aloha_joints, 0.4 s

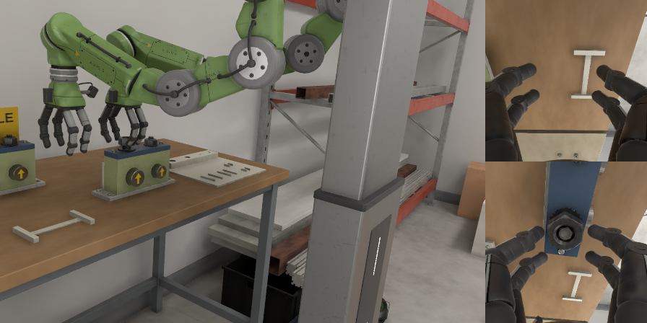R joints -40 31 28 45 132 131 -19, 506 164 153, 0 0 -100, -98 -20 0, 50, tips 18 -33 147, 18 34 147, -18 33 146, -18 -33 146. L joints 21 -4 56 63 115 154 94, 487 353 164, -1 0 -100, -100 -1 1, 70, tips 18 43 146, 18 -43 146, -18 -43 146, -18 43 147. Torso joints 836. Base. Camera -428 957 426, 54 -80 -25, -81 -58 9
[0.362, -0.076, 0.981, 1.101, 1.999, 2.692, 1.649, 0.55, 0.018, 0.043, 0.146, 0.018, -0.043, 0.146, -0.018, -0.043, 0.146, -0.018, 0.043, 0.147, -0.707, 0.549, 0.483, 0.789, 2.304, 2.289, -0.324, 0.40, 0.018, -0.033, 0.147, 0.018, 0.034, 0.147, -0.018, 0.033, 0.146, -0.018, -0.033, 0.146, 0.836, 0.000, 0.000, 0.000]

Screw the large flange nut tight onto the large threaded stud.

[0.362, -0.075, 0.981, 1.101, 1.999, 2.691, 1.650, 0.55, 0.018, 0.043, 0.146, 0.018, -0.043, 0.146, -0.018, -0.043, 0.146, -0.018, 0.044, 0.147, -0.706, 0.426, 0.670, 0.721, 2.311, 2.283, -1.240, 0.40, 0.018, -0.033, 0.147, 0.018, 0.034, 0.147, -0.018, 0.033, 0.146, -0.018, -0.033, 0.146, 0.836, 0.000, 0.000, 0.000]
